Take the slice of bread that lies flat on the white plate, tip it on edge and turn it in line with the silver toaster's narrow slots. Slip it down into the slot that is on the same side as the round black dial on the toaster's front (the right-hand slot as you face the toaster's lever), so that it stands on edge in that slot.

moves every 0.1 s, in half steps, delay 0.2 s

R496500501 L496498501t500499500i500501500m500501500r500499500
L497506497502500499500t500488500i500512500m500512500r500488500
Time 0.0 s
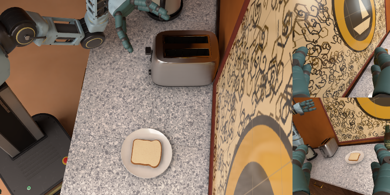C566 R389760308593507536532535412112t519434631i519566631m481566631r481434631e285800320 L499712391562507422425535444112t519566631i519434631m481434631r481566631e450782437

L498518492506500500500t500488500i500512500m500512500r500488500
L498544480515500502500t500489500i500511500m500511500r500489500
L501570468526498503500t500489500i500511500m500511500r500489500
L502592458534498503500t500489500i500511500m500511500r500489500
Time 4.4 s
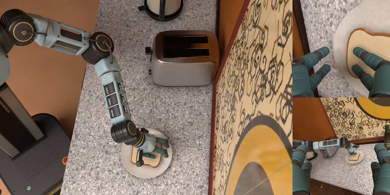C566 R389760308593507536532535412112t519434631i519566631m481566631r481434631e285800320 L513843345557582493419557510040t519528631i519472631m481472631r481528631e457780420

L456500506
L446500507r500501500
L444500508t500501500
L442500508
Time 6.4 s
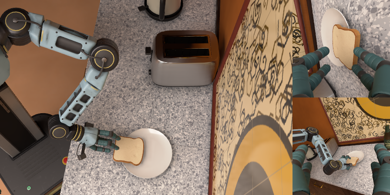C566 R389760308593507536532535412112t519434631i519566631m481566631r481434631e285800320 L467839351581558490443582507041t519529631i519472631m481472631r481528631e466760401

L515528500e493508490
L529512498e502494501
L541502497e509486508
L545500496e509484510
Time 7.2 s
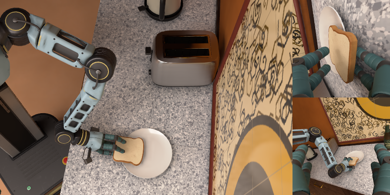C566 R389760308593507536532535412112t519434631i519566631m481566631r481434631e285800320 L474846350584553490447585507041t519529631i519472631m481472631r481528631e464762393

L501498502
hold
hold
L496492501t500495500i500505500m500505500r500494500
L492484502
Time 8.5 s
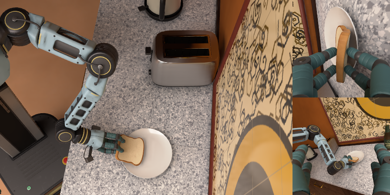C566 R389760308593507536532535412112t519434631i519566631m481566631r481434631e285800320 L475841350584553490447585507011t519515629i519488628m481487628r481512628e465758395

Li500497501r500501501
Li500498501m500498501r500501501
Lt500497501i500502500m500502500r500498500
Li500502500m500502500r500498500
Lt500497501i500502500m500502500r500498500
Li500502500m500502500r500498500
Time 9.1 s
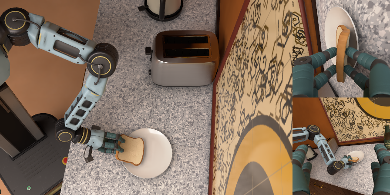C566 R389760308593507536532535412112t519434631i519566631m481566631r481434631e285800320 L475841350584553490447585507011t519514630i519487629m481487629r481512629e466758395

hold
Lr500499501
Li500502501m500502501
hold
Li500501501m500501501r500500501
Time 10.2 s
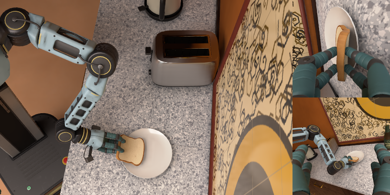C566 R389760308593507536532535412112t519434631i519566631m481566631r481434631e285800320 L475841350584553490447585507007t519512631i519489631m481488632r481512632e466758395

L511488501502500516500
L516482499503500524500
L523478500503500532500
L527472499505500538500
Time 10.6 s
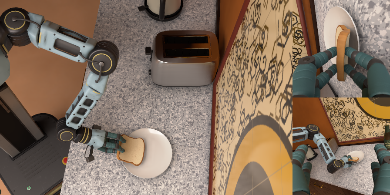C566 R389760308593507536532535412112t519434631i519566631m481566631r481434631e285800320 L476840350582557490444582507007t519512631i519489631m481488632r481512632e467756397

L530468498506500542500
L532466497505500546500
L532466497505500546500
L534466496505500546500
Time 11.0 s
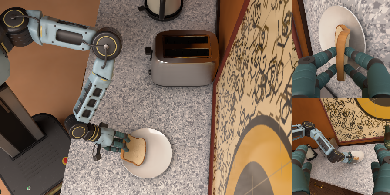C566 R389760308593507536532535412112t519434631i519566631m481566631r481434631e285800320 L480837349568573492427568509007t519512631i519489631m481488632r481512632e470748406

L535464498504498545500e500482544
L535462500502496545500e498490538
L533456507502492543500
L531448514501488541500
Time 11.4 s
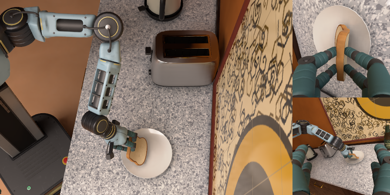C566 R389760308593507536532535412112t519434631i519566631m481566631r481434631e285800320 L486831349545589495411545511007t519512631i519489631m481488632r481512632e471741416

L528440525501482539500
L526434532500478535500
L526430540499472532500
L528430546499468527500
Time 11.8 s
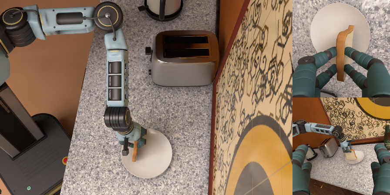C566 R389760308593507536532535412112t519434631i519566631m481566631r481434631e284800320 L491823351521598498402521505007t519512631i519489631m481488632r481512632e470739422

L530432554500464521500
L532434560500460515500
L533436563500458508500
L533438565501456504500
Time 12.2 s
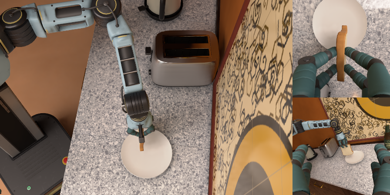C566 R389760308593507536532535412112t519434631i519566631m481566631r481434631e284800320 L496811358504600499401504487007t519512631i519489631m481488632r481512632e469738429

L534440567501454502500
L534442567502454499500
L536440567502454499500
L536440567502454499500
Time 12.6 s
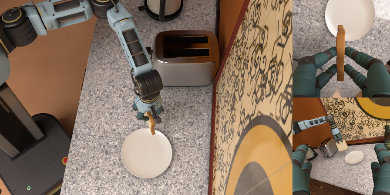C566 R389760308593507536532535412112t519434631i519566631m481566631r481434631e285800320 L502800369500600499408500462007t519512631i519489631m481488632r481512632e466737437

L536440567500454500500
L534440567502454499500
L534440567502454499500
L534440567502454499500
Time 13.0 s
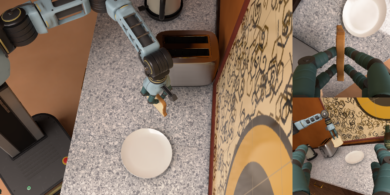C566 R390760308593507536532535412112t519434631i519566631m481566631r481434631e285800320 L509790381500600499422499437007t519512631i519489631m481488632r481512632e464737443

L536444569502456499500
L539448572502456499500
L541458578502456499500
L545468583499456498500
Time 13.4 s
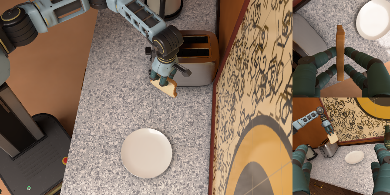C566 R390760308593507536532535412112t519434631i519566631m481566631r481434631e285800320 L516780393500600499442499418007t519512631i519489631m481488632r481512632e462737447

L549482590501458498500
L550490596501458498500
L553498599502460499500
L553500597502460499500
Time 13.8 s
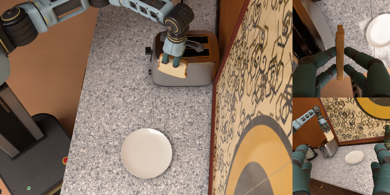C566 R390760308593507536532535412112t519434631i519566631m481566631r481434631e285800320 L524774407500600499466499406007t519512631i519489631m481488632r481512632e461737448

L549502590501464498500
L540502576501470498500
L529500556501478498500
L519498538501486498500
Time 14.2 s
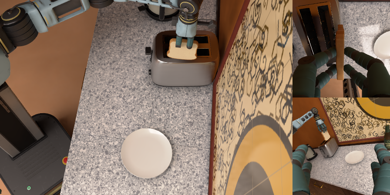C566 R390760308593507536532535412112t519434631i519566631m481566631r481434631e285800320 L534774424500600499490499401007t519512631i519489631m481488632r481512632e462736446

L510498520503492497500
hold
hold
hold
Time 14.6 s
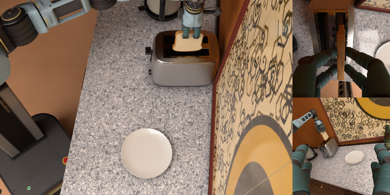C566 R390760308593507536532535412112t519434631i519566631m481566631r481434631e284800320 L538774432501600499500499400007t519512631i519489631m481488632r481512632e463735444

hold
hold
hold
L496496499
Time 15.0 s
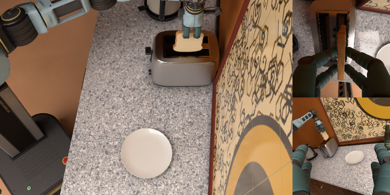C566 R390760308593507536532535412112t519434631i519566631m481566631r481434631e285800320 L539775432501600500501500400007t519512631i519489631m481488632r481512632e464735443

hold
hold
hold
hold
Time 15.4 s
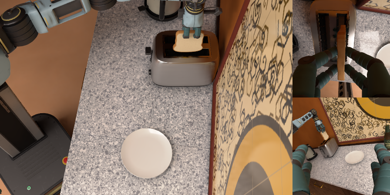C566 R390760308593507536532535412112t519434631i519566631m481566631r481434631e285800320 L539774432501600500501500400007t519512631i519489631m481488632r481512632e463735444

L494504502
L494510502
L494522502
L494532502
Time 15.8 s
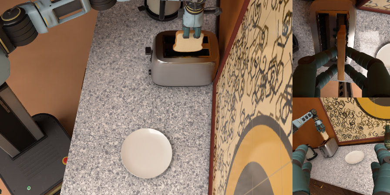C566 R390760308593507536532535412112t519434631i519566631m481566631r481434631e285800320 L539775432501600500501500400007t519512631i519489631m481488632r481512632e463735444

L495544504499500502500
L497552503
L497560503
L497566503
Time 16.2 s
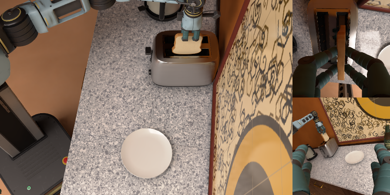C566 R389760308593507536532535412112t519434631i519566631m481566631r481434631e285800320 L538780432501600500501500400007t519512631i519489631m481488632r481512632e463736445

L497564505
L495556505
L495538505
L497522503
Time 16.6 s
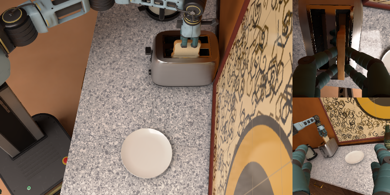C566 R390760308593507536532535412112t519434631i519566631m481566631r481434631e285800320 L538792433500600500501500400007t519512631i519489631m481488632r481512632e463738446

L496510501
hold
hold
hold
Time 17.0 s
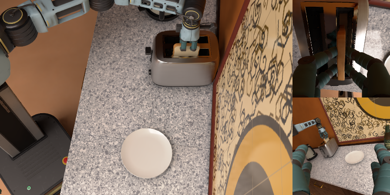C566 R390760308593507536532535412112t519434631i519566631m481566631r481434631e285800320 L538797434500600500501500400007t519512631i519489631m481488632r481512632e462739446

hold
Lt500505500i500494500m500495500r500505500
Lt500519499i500480499m500483499r500519499
L498496501t500522499i500478499m500479499r500523499
Lt500515499i500484499r500516499
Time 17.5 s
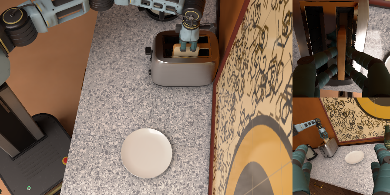C566 R390760308593507536532535412112t519434631i519566631m481566631r481434631e285800320 L538798434500600500501500400013t519515631i519486632m481486632r481514632e462739446

Lt500506501i500493500
Lt500501501r500502500
Lm500499500
hold
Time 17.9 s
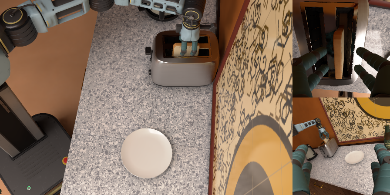C566 R390760308593507536532535412112t519434631i519566631m481566631r481434631e285800320 L538797434500600500501500400050t519534631i519467631m481468631r481533631e462739446

L496496499
L496488499
L496476499
L494456502
L492440500501500498500
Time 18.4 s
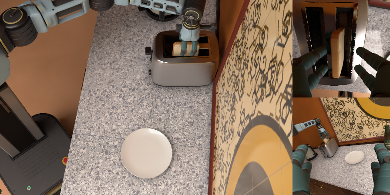C566 R390760308593507536532535412112t519434631i519566631m481566631r481434631e285800320 L538797433500600500501500400050t519533631i519467631m481467631r481533631e462739446

L483430499502500491500
L472428496503500482500
L455432494504500472500
L442436494506500463500
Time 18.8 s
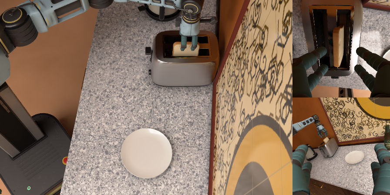C566 R390760308593507536532535412112t519434631i519566631m481566631r481434631e285800320 L537787433503600500501500400050t519533631i519467631m481467631r481533631e461738448

L436442493505500459500e426536577
L437448491505500461500e433532563
L450460492504500470500e446526545
L465472493502500479500e466514526
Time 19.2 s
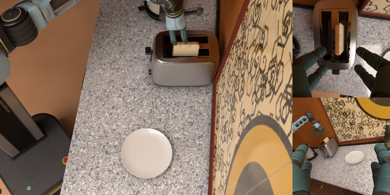C566 R389760308593507536532535412112t519434631i519566631m481566631r481434631e285800320 L529776432525597504501504400050t519533631i519467631m481467631r481533631e450742462

L480486497501500489500
L491494498
hold
hold
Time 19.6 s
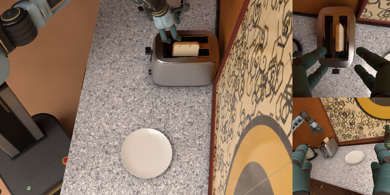C566 R389760308593507536532535412112t519434631i519566631m481566631r481434631e285800320 L523771431537593505502505400050t519533631i519467631m481467631r481533631e443745468

hold
hold
hold
hold
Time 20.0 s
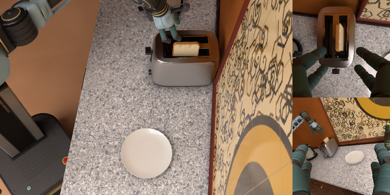C566 R390760308593507536532535412112t519434631i519566631m481566631r481434631e285800320 L523771431537593505502505400050t519533631i519467631m481467631r481533631e443745468

hold
hold
hold
hold
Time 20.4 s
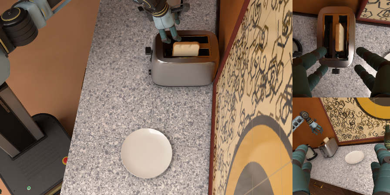C566 R390760308593507536532535412112t519434631i519566631m481566631r481434631e285800320 L523771431537593505502505400050t519533631i519467631m481467631r481533631e443745468

hold
hold
hold
hold
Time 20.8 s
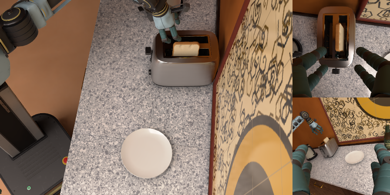C566 R390760308593507536532535412112t519434631i519566631m481566631r481434631e285800320 L523771431537593505502505400050t519533631i519467631m481467631r481533631e443745468

done
